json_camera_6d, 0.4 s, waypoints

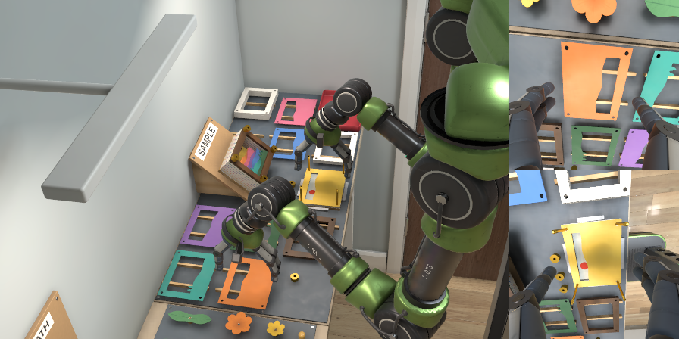R 175 -4 1642, 7 76 64, 97 10 -23, 112, tips 0 -65 146, 12 64 147, -12 64 147. L -17 223 1431, 8 77 64, -97 -9 23, 113, tips 0 66 146, 12 -65 147, -12 -65 147. Base. Camera 1128, -8 -77 -63
{"right": {"position": [0.175, -0.004, 1.642], "rotation": [0.233, -0.639, 0.733, 0.970, 0.095, -0.225], "gripper": 0.112, "thumb": [0.000, -0.065, 0.146], "index": [0.012, 0.064, 0.147], "middle": [-0.012, 0.064, 0.147]}, "left": {"position": [-0.017, 0.223, 1.431], "rotation": [-0.232, 0.635, -0.737, -0.970, -0.089, 0.228], "gripper": 0.113, "thumb": [0.000, 0.066, 0.146], "index": [0.012, -0.065, 0.147], "middle": [-0.012, -0.065, 0.147]}, "base": [0.000, 0.000, 0.000]}

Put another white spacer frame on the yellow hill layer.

{"right": {"position": [0.223, -0.094, 1.765], "rotation": [0.234, -0.635, 0.736, 0.969, 0.094, -0.227], "gripper": 0.113, "thumb": [0.000, -0.064, 0.146], "index": [0.012, 0.065, 0.147], "middle": [-0.012, 0.063, 0.147]}, "left": {"position": [-0.017, 0.223, 1.431], "rotation": [-0.232, 0.635, -0.737, -0.970, -0.089, 0.228], "gripper": 0.113, "thumb": [0.000, 0.066, 0.146], "index": [0.012, -0.065, 0.147], "middle": [-0.012, -0.065, 0.147]}, "base": [0.000, 0.000, 0.000]}
